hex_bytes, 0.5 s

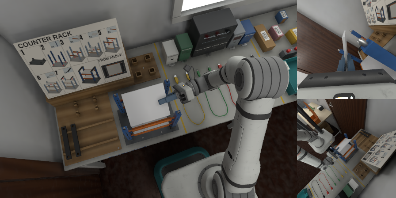R 42 823 267, -93 6 -37, -18 80 57, 5. Camera 1894, -1 95 32, 100 1 0

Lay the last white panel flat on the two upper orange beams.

7AD8807FE86F802C4DFF2
